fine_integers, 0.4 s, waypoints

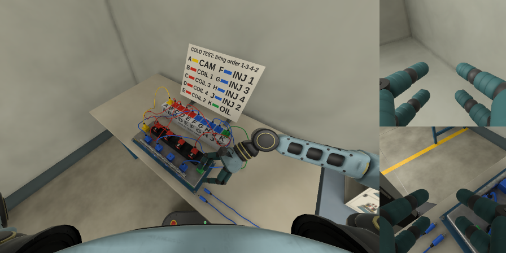R 270 -66 1012, -24 75 -62, 97 25 -7, 30, tips 19 -23 131, 19 23 131, -19 23 131, -19 -23 131. L 498 410 1521, 65 -14 75, 61 -49 -62, 30, tips 19 23 131, 19 -24 131, -19 -24 131, -19 23 131. Base. Head -2 52. Camera 128 -2 1470, 61 -2 -79, -4 -100 0
26966,-6551,101179,-14488,-18024,-6197,2984,1855,-2299,13102,1857,2304,13110,-1857,2312,13085,-1857,-2337,13090,49770,40968,152111,-6658,5717,-20283,3005,1852,2266,13088,1857,-2360,13126,-1857,-2353,13148,-1857,2303,13107,0,0,0,-355,9090

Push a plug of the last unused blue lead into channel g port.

26776,-14008,96136,-14899,-14622,-10192,2978,1855,-2339,13069,1857,2273,13116,-1857,2346,13089,-1857,-2333,13084,49772,40916,152125,-6668,5706,-20278,3058,1852,2319,13086,1857,-2398,13121,-1857,-2306,13101,-1857,2306,13138,-3,-2,-2,-343,9090
